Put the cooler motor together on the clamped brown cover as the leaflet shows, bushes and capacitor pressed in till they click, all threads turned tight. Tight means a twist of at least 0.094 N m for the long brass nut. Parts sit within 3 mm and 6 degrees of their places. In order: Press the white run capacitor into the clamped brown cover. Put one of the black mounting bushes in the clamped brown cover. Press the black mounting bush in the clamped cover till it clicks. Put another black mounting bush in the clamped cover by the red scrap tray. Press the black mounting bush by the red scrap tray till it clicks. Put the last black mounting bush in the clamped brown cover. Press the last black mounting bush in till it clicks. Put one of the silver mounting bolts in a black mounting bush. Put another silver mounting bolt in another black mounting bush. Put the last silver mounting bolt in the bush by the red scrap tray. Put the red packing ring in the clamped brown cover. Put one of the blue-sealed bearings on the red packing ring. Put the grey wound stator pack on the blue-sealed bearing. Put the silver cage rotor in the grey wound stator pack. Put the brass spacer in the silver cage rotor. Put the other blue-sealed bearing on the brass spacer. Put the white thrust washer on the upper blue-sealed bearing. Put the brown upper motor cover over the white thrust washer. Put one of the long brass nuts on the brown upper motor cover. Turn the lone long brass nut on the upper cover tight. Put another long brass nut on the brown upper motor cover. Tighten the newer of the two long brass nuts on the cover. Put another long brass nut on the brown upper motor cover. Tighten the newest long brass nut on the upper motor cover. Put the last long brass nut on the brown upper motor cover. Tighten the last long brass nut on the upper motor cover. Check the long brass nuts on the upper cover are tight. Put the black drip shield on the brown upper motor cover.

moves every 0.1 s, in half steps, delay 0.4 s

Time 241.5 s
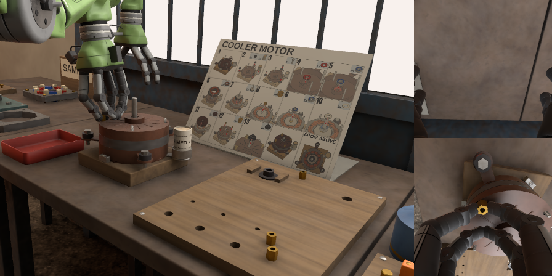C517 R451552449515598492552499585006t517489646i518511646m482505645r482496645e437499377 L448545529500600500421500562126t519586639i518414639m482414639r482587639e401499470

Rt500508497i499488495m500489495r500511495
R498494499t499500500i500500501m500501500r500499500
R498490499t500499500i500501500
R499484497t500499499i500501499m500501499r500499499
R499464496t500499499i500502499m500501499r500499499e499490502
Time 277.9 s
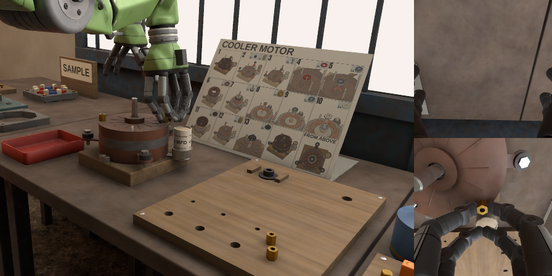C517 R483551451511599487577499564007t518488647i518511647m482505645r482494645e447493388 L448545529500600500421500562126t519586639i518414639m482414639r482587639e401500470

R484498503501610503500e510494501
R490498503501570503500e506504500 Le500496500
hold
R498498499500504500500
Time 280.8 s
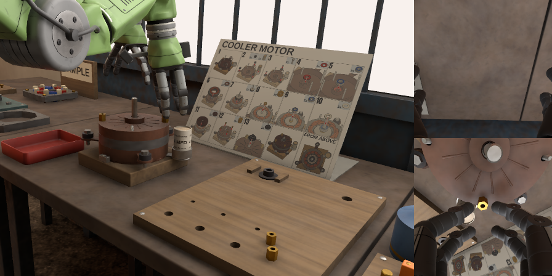C517 R484548456516598507465499594021t518481646i518519647m482519646r482481646e445508384 L448545529500600500421500562126t519586639i518414639m482414639r482587639e401499470

R485500501500388500500
R484510497500386500500
R487518495501394498500
R492514497501434498500
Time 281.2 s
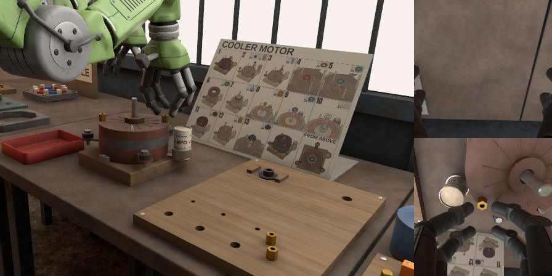C517 R481548458506598517406500535021t518481646i518519647m482519646r482481646e445511382 L448545529500600500421500562126t519586639i518414639m482414639r482587639e401499470

R497504497500476500500
hold
hold
R499500497t500502500i500497500m500498500r500502500
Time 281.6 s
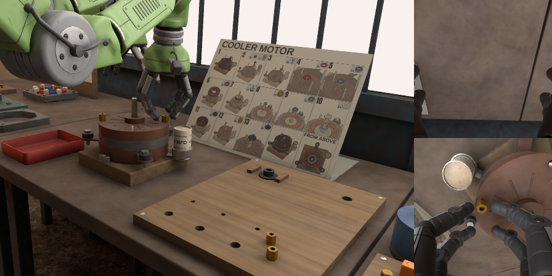C517 R478551458493598517409500459021t518481646i518519647m482519646r482481646e447513383 L448545529500600500421500562126t519586639i518414639m482414639r482587639e401499470

Rt500504500i500494500m500496500r500504500
R501500498t500504500m500496500r500504500
Rt500504500i500494499m500496500r500504500
Rt500504500i500494499m500496500r500504500
Rt500504500i500499500m500496500r500504500
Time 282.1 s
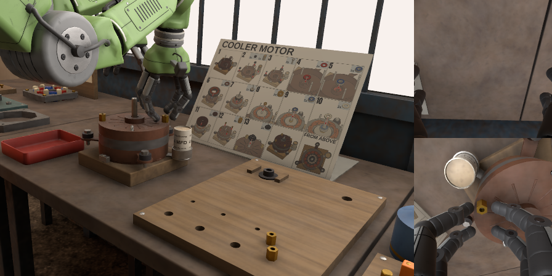C517 R478551458492598516411500455019t518482646i518518647m482518646r482482646e447513383 L448545529500600500421500562126t519586639i518414639m482414639r482587639e401499470

Rt500499500m500496500r500504500
Rm500496500r500504500
Rm500496500r500504500
R499500497500508500500m500495500r500505500
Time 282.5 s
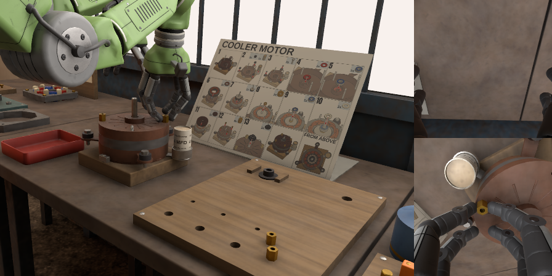C517 R478551458492598516411500455010t518486647i518513647m482514646r482487646e448513383 L448545529500600500421500562126t519586639i518414639m482414639r482587639e401499470

R504500499500546500500m500495500r500505500
R510500501500586500500t500503499i500496499m500497499r500503499
R513498500500604500500t500508497i500488495m500491495r500509495
R511498498500608500500t500513495i500481492m500484491r500516491
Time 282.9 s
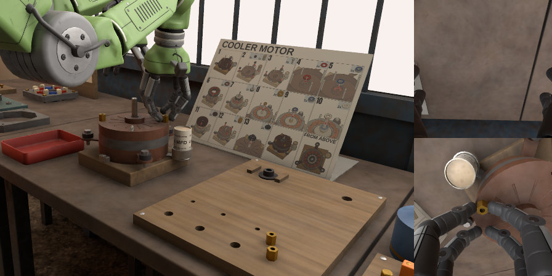C517 R478551458492598516411500455012t518485647i518513647m482509646r482491646e448513383 L448545529500600500421500562126t519586639i518414639m482414639r482587639e401499470

R512500496500608500500t500514494i500479490m500482490r500518490
R512498491500608500500
R510498489501608498500
R508498488501608498500
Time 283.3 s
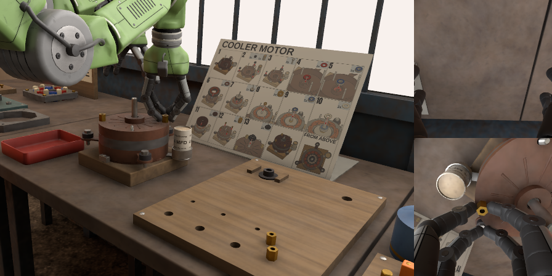C517 R480551458503598517401500517009t518486646i518512647m482506646r482494646e445512382 L448545529500600500421500562126t519586639i518414639m482414639r482587639e401499470

R505498485500608500500e501486515
R503498484500610500500
R501498485500610500500
R497498484500610500500
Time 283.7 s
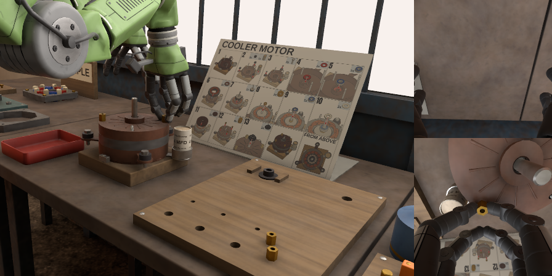C517 R483551457515598510444500583008t518487646i518511646m482505645r482495645e444509382 L448545529500600500421500562126t519586639i518414639m482414639r482587639e401499470

R495498483502608501500
R493498485502608501500
R489498488500608500500
R487498489500610500500e511472517
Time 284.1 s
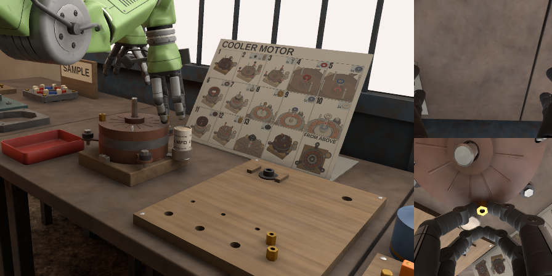C517 R484551454517598498512500599008t518487646i518511646m482505645r482495645e445505385 L448545529500600500421500562126t519586639i518414639m482414639r482587639e401499470

R486498491500610500500
R485498495500608500500
R484498497502608501500
R485498499502602501500
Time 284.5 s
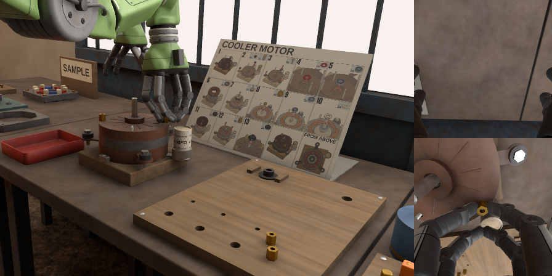C517 R482551451510598486580500560008t518487646i518511646m482505645r482495645e447498389 L448545529500600500421500562126t519586639i518414639m482414639r482587639e401499470

R490498499500564500500
hold
hold
hold
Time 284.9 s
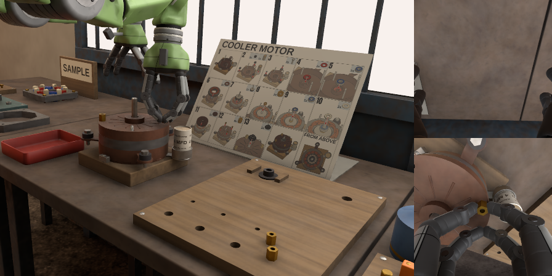C517 R479552450497598483598500483008t518487646i518511646m482505645r482495645e449491391 L448545529500600500421500562126t519586639i518414639m482414639r482587639e401499469

R499498497500500500500t500507498i500489496m500491496r500509496
R499496497500502500500t500499500i500499500m500499500r500501500
R497494497i500501500m500501500r500499500e500506500
R497492497t500499500i500501500m500501500r500499500e500508500
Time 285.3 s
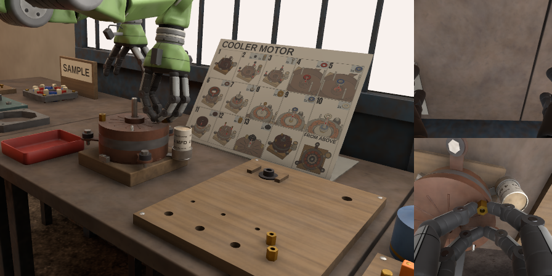C517 R478551451492598484589500455008t519487646i518511646m482505645r482495645e449489391 L448545529500600500421500562126t519586639i518414639m482414639r482587639e401499469

R499488497t500498499i500501499m500502499r500498499e500504500
R501484498502492501500t500497500i500502499m500502500r500498500e501502503
R505488498500454500500t500495500i500505499m500510500r500490500
R510494497500412500500t500497501m500510501r500490501
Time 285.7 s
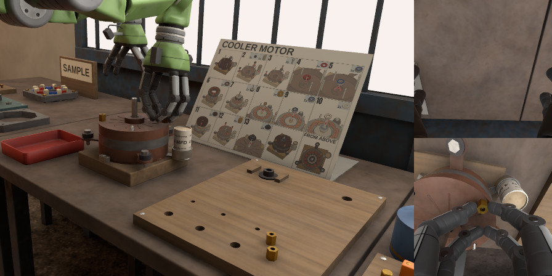C517 R478551451492598484589500454012t519486646i518514647m482507646r482493646e450489391 L448545529500600500421500562126t519586639i518414639m482414639r482587639e401499469

R513498498500392500500
R513500498500390500500r500496500
R513500500500390500500m500502500r500498500
R511500504500390500500
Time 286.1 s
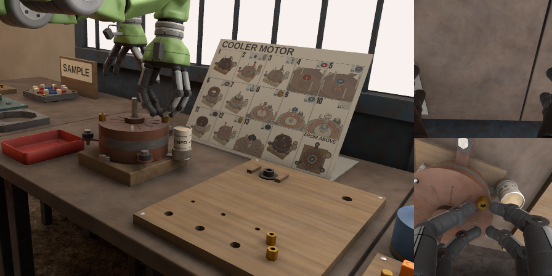C517 R479548450497598483599500486020t519481646i518518646m482515646r482486646e449491391 L448545529500600500421500562126t519586639i518414639m482414639r482587639e401500470

R508500507500390500500
R507498509500390500500
R505498510501390498500
R502500511501388498500
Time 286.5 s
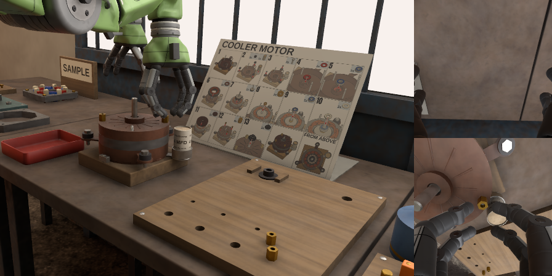C517 R482548451509599486583500555022t519481647i518519646m482518646r482482646e447496390 L448545529500600500421500562126t519586639i518414639m482414639r482587639e401500470

R499500510500388500500
R497498509500390500500
R494498511500390500500
R492500510500390500500
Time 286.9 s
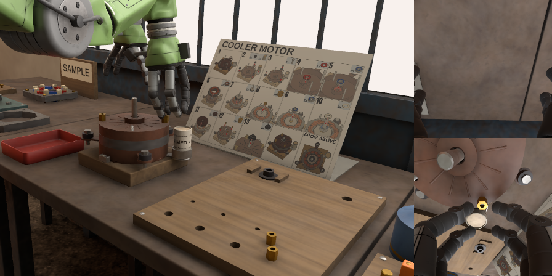C517 R484549454518598499506500600022t519481647i518519646m482519646r482482646e445506385 L448545529500600500421500562126t519586639i518414639m482414639r482587639e401500470

R491510507500388500500
R490518505500396500500
R491514501500436500500
R496504499500476500500
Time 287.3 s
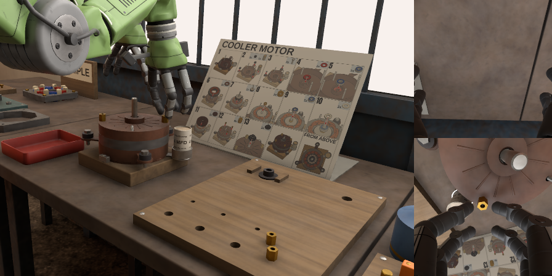C517 R483548457514598511438500579022t519481647i518519646m482519646r482482646e445509383 L448545529500600500421500562126t519586639i518414639m482414639r482587639e401500470

hold
hold
Rt500504499i500498500m500498500r500502500
Rt500506499i500496500m500496500r500504500
